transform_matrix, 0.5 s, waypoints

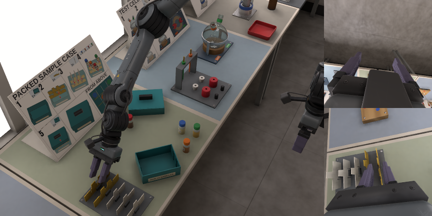R 506 -652 68, 52 -30 -80, -50 -87 0, 29. L 463 -9 261, 0 -1 -100, 86 -51 1, 94. Base. Camera 1167 -409 1112, -69 -3 -73, -4 100 0
right matrix: 0.692 -0.500 0.520 0.506 -0.402 -0.866 -0.298 -0.652 0.599 -0.003 -0.800 0.068; gripper: 0.029
left matrix: 0.507 0.862 0.003 0.463 0.862 -0.507 -0.011 -0.009 -0.008 0.008 -1.000 0.261; gripper: 0.094
base: 0.000 0.000 0.000

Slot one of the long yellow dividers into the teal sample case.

right matrix: 0.692 -0.501 0.520 0.507 -0.401 -0.866 -0.299 -0.653 0.600 -0.002 -0.800 0.061; gripper: 0.000
